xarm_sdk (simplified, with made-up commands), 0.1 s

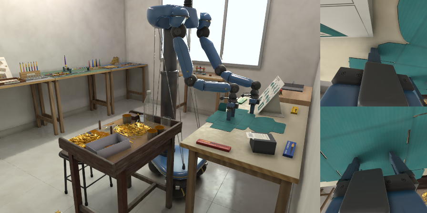R 473 -64 15, 0 0 -100, 0 -100 0, 90. L 578 159 13, 0 1 -100, 1 -100 -1, 0. Base. Camera 904 -1684 596, -53 79 -30, 83 56 2
right.set_servo_cartesian([473.1, -64.3, 15.0, 180.0, -0.3, 0.1])
right.set_gripper_position(814)
left.set_servo_cartesian([577.8, 159.1, 12.7, -179.6, 0.0, 0.7])
left.set_gripper_position(0)
base.move(0.0, 0.0, 0.0)

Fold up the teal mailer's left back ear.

right.set_servo_cartesian([472.4, -64.8, 4.7, 179.9, -0.2, 0.1])
right.set_gripper_position(816)
left.set_servo_cartesian([580.0, 153.3, 25.4, -179.9, 0.0, 0.6])
left.set_gripper_position(12)
